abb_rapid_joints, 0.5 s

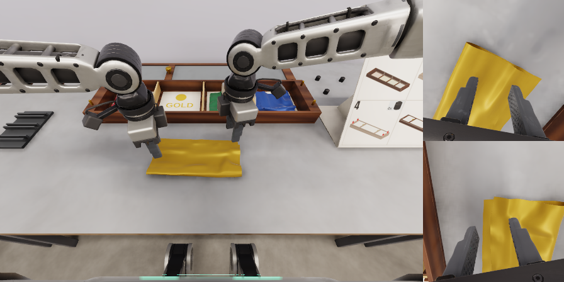R joints 103 23 -111 100 100 -72 -30, 421 -58 64, 0 2 -100, -97 -24 0, 40. L joints 96 44 -103 120 90 -80 -1, 371 143 63, 0 -1 -100, 97 25 0, 40. Torso joints 323. Base. Head 0 52. Camera 115 0 409, 62 0 -79, 0 -100 0
T_ROB_R: MoveAbsJ [103.4,22.9,-110.9,100.4,100.2,-71.9,-30.4], vmax, fine, tool0;
T_ROB_R: g_MoveTo 39.6;
T_ROB_L: MoveAbsJ [96.4,44.1,-102.6,119.5,89.9,-79.9,-0.5], vmax, fine, tool0;
T_ROB_L: g_MoveTo 39.9;
Set_torso [323.3];
Set_base [0.0,0.0,0.0];
Set_head [0.1,51.9];

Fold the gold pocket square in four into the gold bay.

T_ROB_R: MoveAbsJ [100.5,18.9,-108.0,92.6,101.0,-73.7,-51.8], vmax, fine, tool0;
T_ROB_L: MoveAbsJ [96.6,42.2,-102.6,125.8,88.1,-78.8,26.1], vmax, fine, tool0;
Set_torso [321.6];
Set_base [0.0,-0.1,0.0];
